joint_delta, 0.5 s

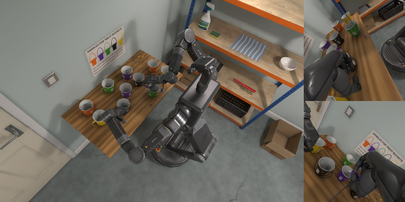R joints 130 4 -99 124 63 -76 110, 345 116 1115, 29 10 -95, 89 33 31, 0, tips 18 36 106, 19 54 108, 6 45 62, -10 43 56, -22 42 51. L joints 33 74 -24 101 112 -84 -60, 369 360 963, -5 -1 -100, -17 99 0, 12, tips 17 -28 106, 17 -66 108, 7 -43 74, -10 -40 66, -21 -39 60. Torso joints 304. Base. Camera -79 730 2143, 26 -45 -85, -80 -60 7

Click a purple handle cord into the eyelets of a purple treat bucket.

R500500500500500500500501t501512494i503485488m500500500r500500500l500500500 Li500499500m500500500r500500500l500500500 B500500500
